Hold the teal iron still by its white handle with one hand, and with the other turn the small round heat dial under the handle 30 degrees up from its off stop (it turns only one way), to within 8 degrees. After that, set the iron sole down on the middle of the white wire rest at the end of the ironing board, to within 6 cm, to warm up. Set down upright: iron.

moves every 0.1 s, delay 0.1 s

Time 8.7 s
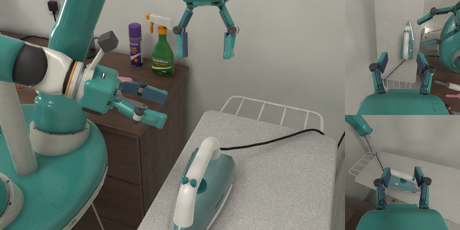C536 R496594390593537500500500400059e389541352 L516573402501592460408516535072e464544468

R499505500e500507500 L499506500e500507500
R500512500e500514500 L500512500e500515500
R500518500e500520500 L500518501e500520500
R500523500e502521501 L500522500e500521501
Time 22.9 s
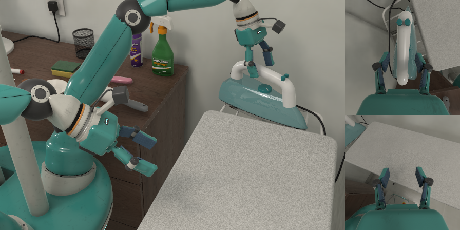C536 R491621389581559505505501400065e382580349 L565630495536592484430515430068e474592493

L479462505
L473464503500500500516
L469467501
L469471500500500500508
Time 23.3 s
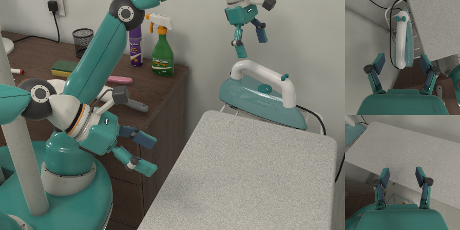C536 R491621389581559505505501400065e383580349 L554614497536592484431515430092e467588493

L474477499
L480483499
L489491499
L496496500
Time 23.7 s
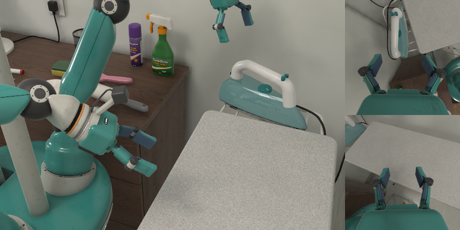C536 R491621389581559505505501400065e383580349 L545605497536592484431515430096e461585493

hold
hold
hold
hold
hold
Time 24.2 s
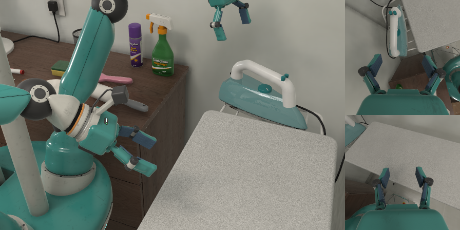C536 R491621389581559505505501400065e382580349 L544605497536592484431515430096e460585493

L501500500
hold
hold
hold
hold
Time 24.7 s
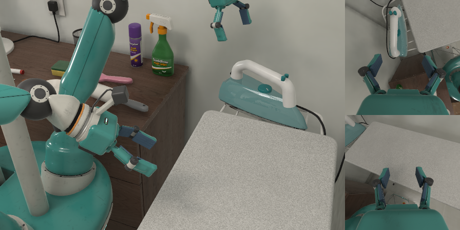C536 R491621389581559505505501400065e382580349 L544605497536592484431515430096e461585493

hold
hold
hold
hold
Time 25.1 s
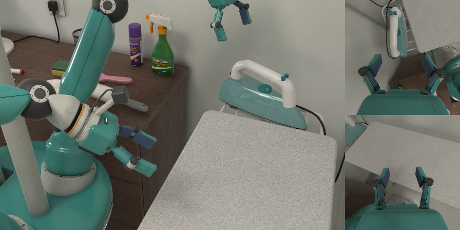C536 R491621389581559505505501400065e382580349 L544605497536592484431515430096e461585493

hold
hold
hold
hold
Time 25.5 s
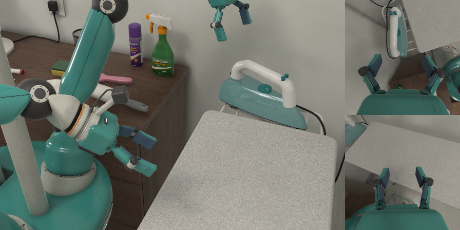C536 R491621389581559505505501400065e382580349 L544605497536592484431515430096e461585493

done
